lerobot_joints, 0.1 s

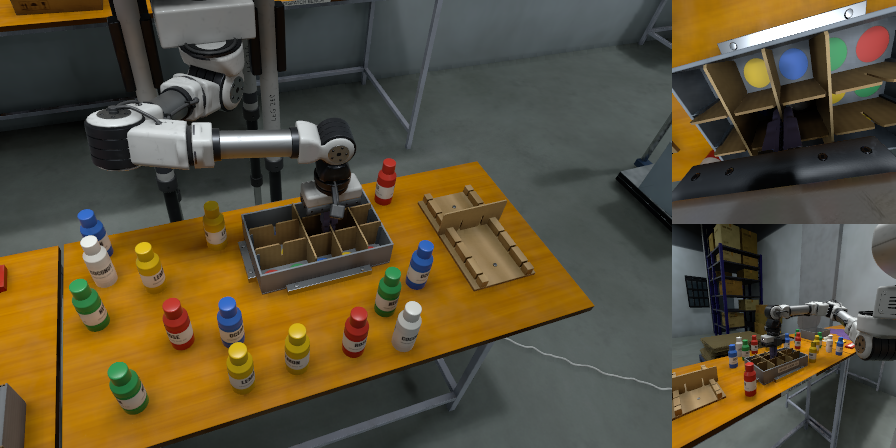R joints 42 105 -84 122 -74 87 81, 614 146 59, 0 0 -100, -1 -100 0, 2. Torso joints 595. Base. Camera 1255 -124 824, -62 28 -73, 34 94 6
{"j1.pos": 41.6, "j2.pos": 105.1, "j3.pos": -84.2, "j4.pos": 122.2, "j5.pos": -74.4, "j6.pos": 86.8, "j7.pos": 81.4, "grip.pos": 2, "t1.pos": 595.0, "forward.pos": 0.0, "left.pos": 0.0, "turn_left.pos": 0.0}

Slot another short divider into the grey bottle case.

{"j1.pos": 41.6, "j2.pos": 105.1, "j3.pos": -84.3, "j4.pos": 122.3, "j5.pos": -74.5, "j6.pos": 86.7, "j7.pos": 81.4, "grip.pos": 18, "t1.pos": 595.0, "forward.pos": 0.0, "left.pos": 0.0, "turn_left.pos": 0.0}
